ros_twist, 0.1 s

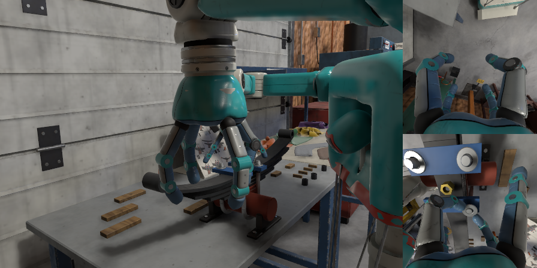R 376 -137 160, -7 0 -100, 22 -97 -1, 22, tips 0 -19 111, 87 0 116, 0 16 110, -79 0 120. L 376 367 260, -1 -1 -100, -78 -63 1, 77, tips 0 45 123, 45 0 123, 0 -45 123, -45 0 123. Base. Camera 327 708 381, 17 -97 -17, -99 -17 -3

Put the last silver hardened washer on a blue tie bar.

right_twist: {linear: {x: 0.000, y: 0.000, z: 0.000}, angular: {x: 0.00, y: 0.00, z: 0.00}}
right_gripper: {position: 0.007}
right_thumb: {thumb_x: 0.000, thumb_y: 0.000, thumb_z: 0.000}
right_index: {index_x: 0.000, index_y: 0.000, index_z: 0.000}
right_middle: {middle_x: 0.000, middle_y: 0.000, middle_z: 0.000}
right_ring: {ring_x: 0.000, ring_y: 0.000, ring_z: 0.000}
left_twist: {linear: {x: 0.000, y: 0.000, z: 0.000}, angular: {x: 0.00, y: 0.00, z: 0.00}}
left_gripper: {position: 0.077}
left_thumb: {thumb_x: 0.000, thumb_y: 0.000, thumb_z: 0.000}
left_index: {index_x: 0.000, index_y: 0.000, index_z: 0.000}
left_middle: {middle_x: 0.000, middle_y: 0.000, middle_z: 0.000}
left_ring: {ring_x: 0.000, ring_y: 0.000, ring_z: 0.000}
cmd_vel: {linear: {x: 0.000, y: 0.000}, angular: {z: 0.00}}
